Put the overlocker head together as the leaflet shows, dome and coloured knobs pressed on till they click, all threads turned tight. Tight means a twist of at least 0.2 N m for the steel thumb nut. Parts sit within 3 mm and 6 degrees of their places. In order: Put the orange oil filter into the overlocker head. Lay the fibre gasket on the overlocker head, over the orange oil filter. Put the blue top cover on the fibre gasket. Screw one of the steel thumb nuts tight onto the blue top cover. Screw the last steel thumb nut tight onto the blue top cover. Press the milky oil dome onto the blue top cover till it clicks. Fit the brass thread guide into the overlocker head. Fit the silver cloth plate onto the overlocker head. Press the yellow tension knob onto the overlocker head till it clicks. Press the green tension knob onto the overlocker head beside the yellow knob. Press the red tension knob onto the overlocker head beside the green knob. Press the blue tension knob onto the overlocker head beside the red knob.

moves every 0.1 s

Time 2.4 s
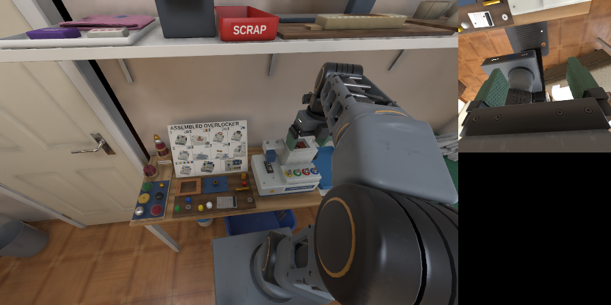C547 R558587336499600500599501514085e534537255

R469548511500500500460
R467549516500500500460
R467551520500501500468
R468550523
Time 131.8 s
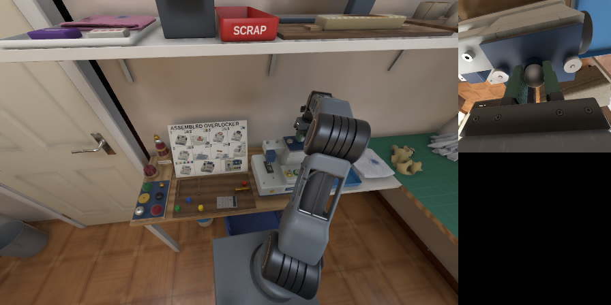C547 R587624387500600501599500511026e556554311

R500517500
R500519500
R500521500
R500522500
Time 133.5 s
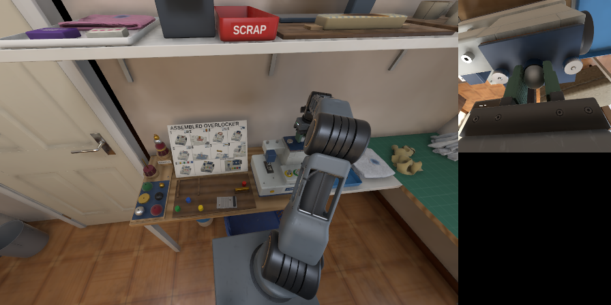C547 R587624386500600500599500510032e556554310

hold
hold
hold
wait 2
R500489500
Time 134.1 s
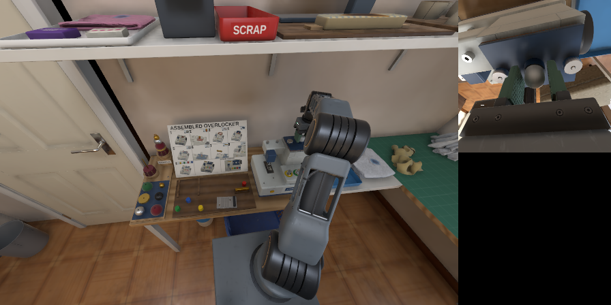C547 R587624386500600500599500510037e556554310

R499478499
R496474494
R492479488
R481487477
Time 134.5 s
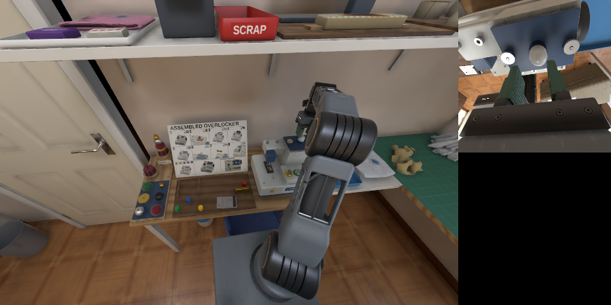C547 R585614383500600500599500510037e554551306

R470496467500500500540
R461505461500500500540
R457512460500500500540
R454518462499500500540
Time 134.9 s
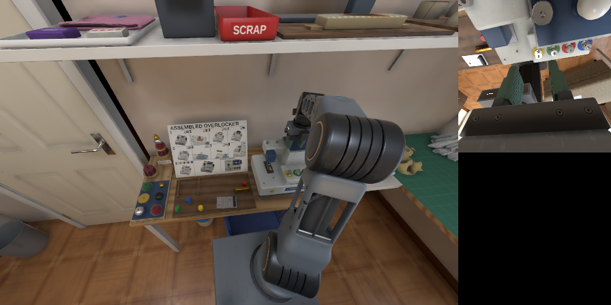C547 R568617366500600500599500510045e546541291

R452521465499500500540
R450525470499500500538
R450528473
R450531478
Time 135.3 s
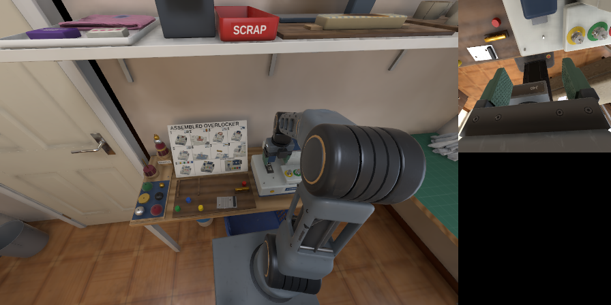C547 R547628353501600499599499510081e539538280

R450534483500500501500
R451538489
R454541493
R458547497
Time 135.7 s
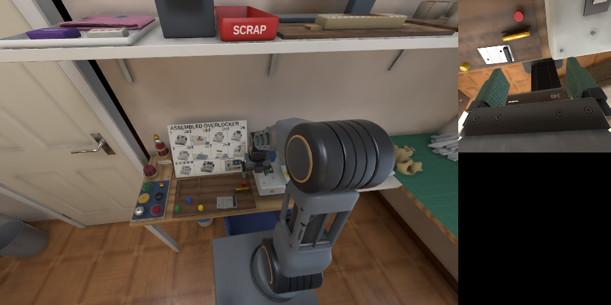C547 R526645348501600499600499510088e535539284

R465550500
R475548502
R486542503
R493533502
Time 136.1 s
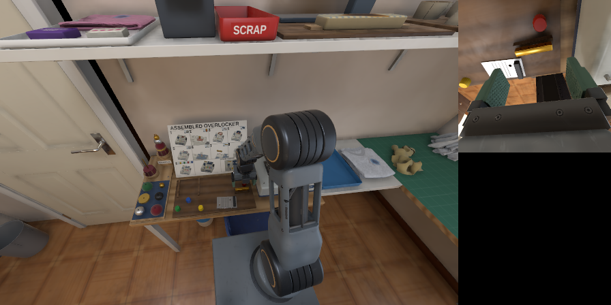C547 R517664349501600499600499510088e529545299

R497523502
R499512501
hold
hold
hold
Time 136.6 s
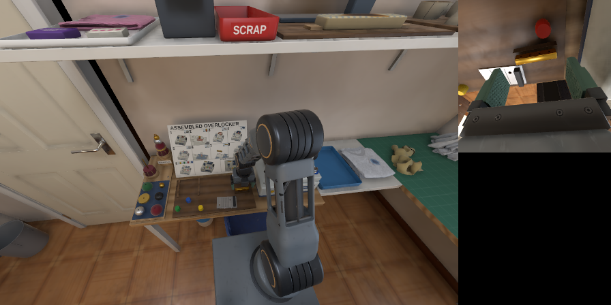C547 R517668349500600499600500510088e528548304

R501509501501499500500
R502518502
R502522502
R501520501500499501500
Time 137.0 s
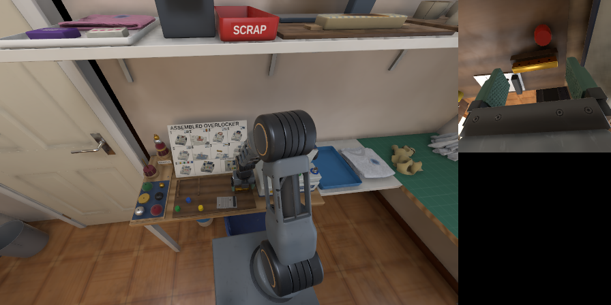C547 R517675350501600500599500510088e527551309

R500515500
R500511500500500500500
R500506500
hold
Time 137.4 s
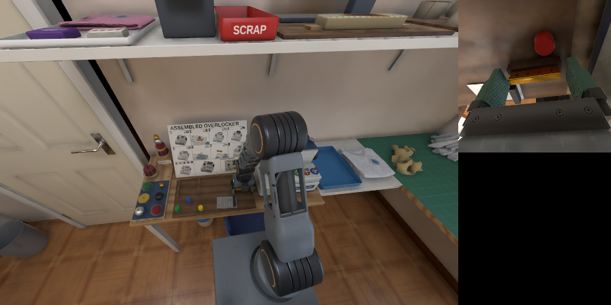C547 R518680350500600500599500511088e526554312

R500500499
R500500499500500500460
R500500500500500500460
R500500500500500500460
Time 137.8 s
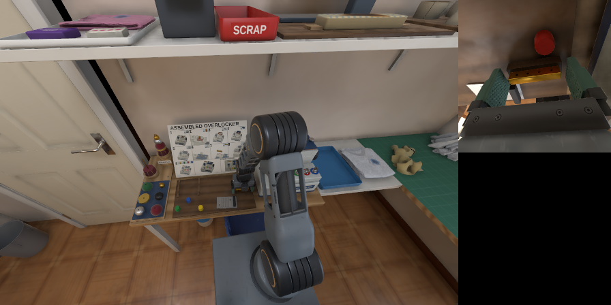C547 R517680350500600500599500511088e526554312

hold
R500500500500500500460
R500500500500500500460
R500500500500500500490
R500500500500500500490
R500500500500500500490
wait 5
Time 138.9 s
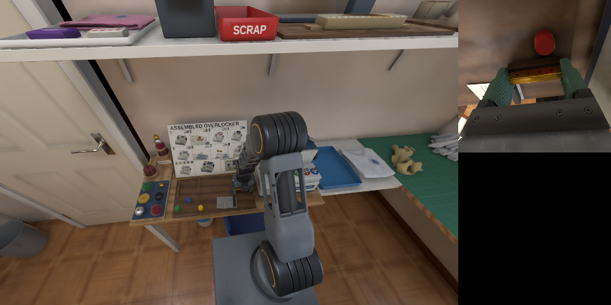C547 R517680350500600500599500511071e526554313

R500488500
R501475501
R504460504
R508449508
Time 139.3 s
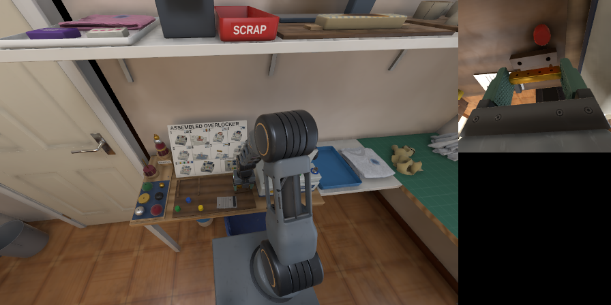C547 R518670350500600500599500511071e528549306

R513443514
R517443518
R521445524
R525447527
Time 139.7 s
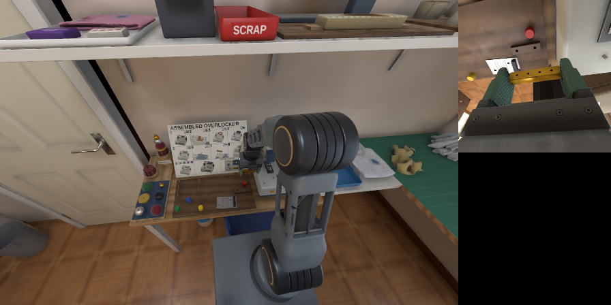C547 R525646358499600500599501511071e534542293

R528451530500501499500
R530454532
R532460535
R534464538
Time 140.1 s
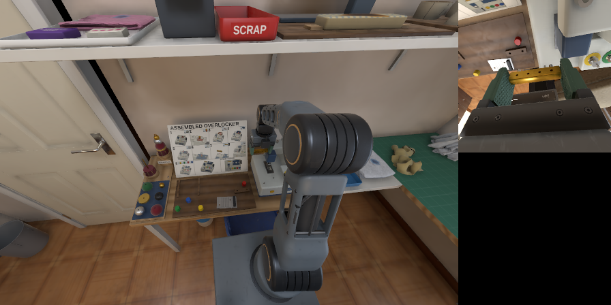C547 R538626372500600500599500511071e537542294

R536472539
R535482537
R528496531
R521508524
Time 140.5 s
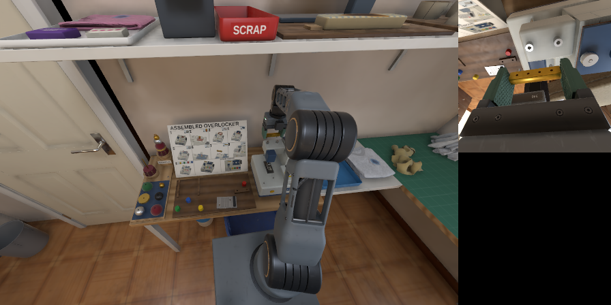C547 R552618387500600500599500511071e542548305

R511516513
R504517505
R500511500
hold
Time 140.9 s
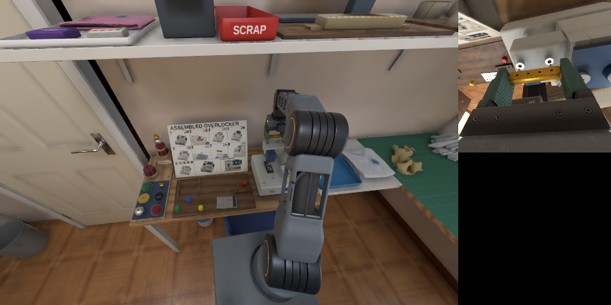C547 R555624390500600500599500511071e544551309

hold
hold
R500500500
R500501500
R500503499
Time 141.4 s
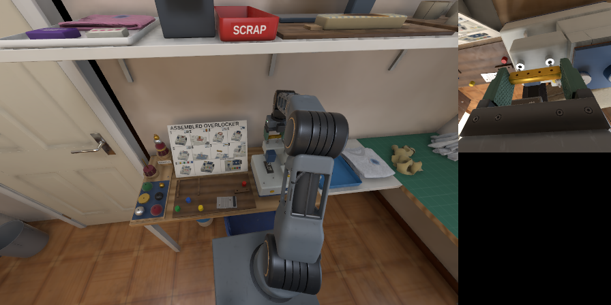C547 R555624390500600500599500511071e544551309

R500504499
R500504500
R500504500
R500505500
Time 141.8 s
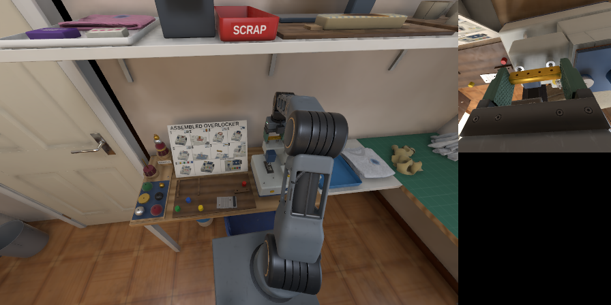C547 R555626390500600500599500511071e544551310

R500505500
R500505500
R500505500
R500504500
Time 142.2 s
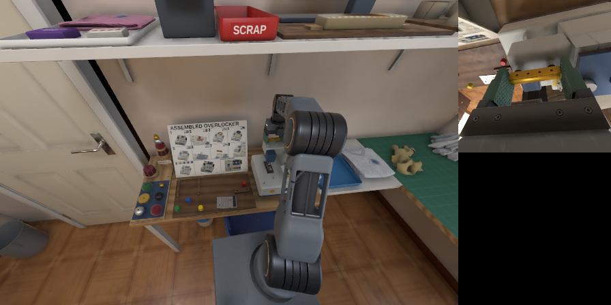C547 R555629390500600500599500511071e544552310

R500504500
R500504500
R500505500
R500500500500500500500
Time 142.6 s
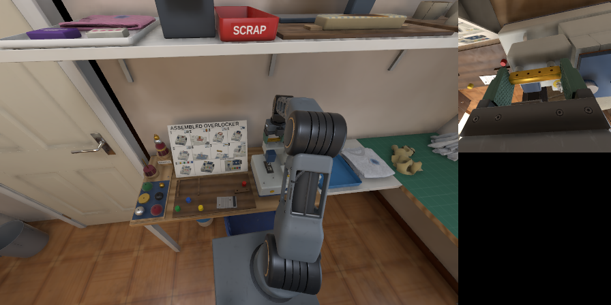C547 R555629390500600500599500511071e544552311

hold
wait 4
R500500500500500500510
hold
hold
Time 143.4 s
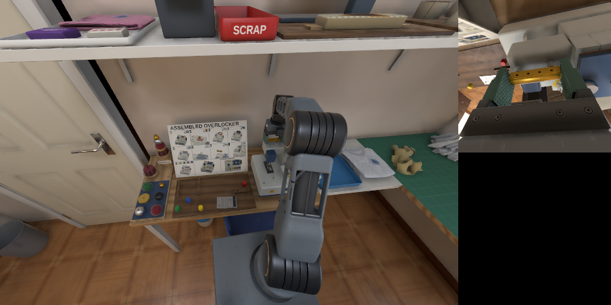C547 R555629390500600500599500511071e544552310

hold
hold
hold
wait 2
R500490500
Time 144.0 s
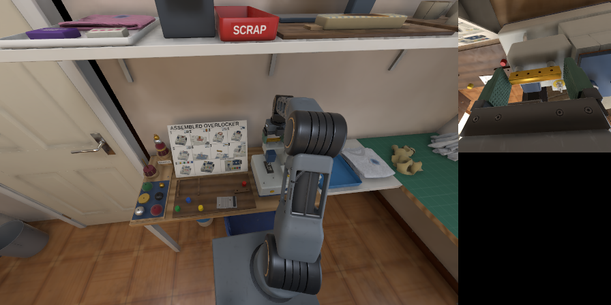C547 R555629390500600500599500511081e544552310

R498480498
R492479491500501500500
R485484482500501500460
R475494469500501500460
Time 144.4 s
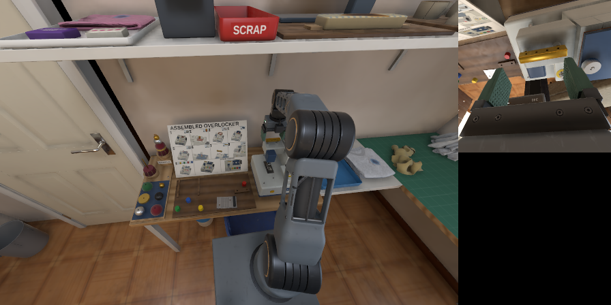C547 R550621385500600501600500510081e542548305

R467504459500501500460
R464513455
R463518454499501500460
R463522454499502500460
